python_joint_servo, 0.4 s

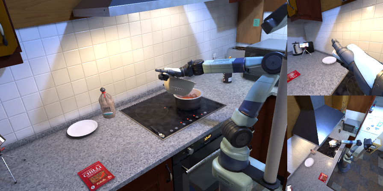R joints 117 26 127 116 63 38 -48, 409 161 298, 8 80 -60, 84 27 47, 0, tips 64 97 78, 22 47 66, 5 47 62, -12 43 57, -29 45 53. Camera -501 869 755, 76 -49 -41, -58 -81 -11
arm.servo_j([2.050, 0.447, 2.224, 2.019, 1.092, 0.658, -0.843])
arm.gripper.move(0.000)
arm.move_thumb(0.064, 0.097, 0.078)
arm.move_index(0.022, 0.047, 0.066)
arm.move_middle(0.005, 0.047, 0.062)
arm.move_ring(-0.012, 0.043, 0.057)
arm.move_little(-0.029, 0.045, 0.053)

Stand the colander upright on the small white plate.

arm.servo_j([2.079, 0.434, 2.238, 1.999, 1.056, 0.659, -0.798])
arm.move_thumb(0.064, 0.096, 0.080)
arm.move_index(0.022, 0.047, 0.063)
arm.move_middle(0.005, 0.048, 0.060)
arm.move_ring(-0.012, 0.045, 0.056)
arm.move_little(-0.029, 0.046, 0.053)
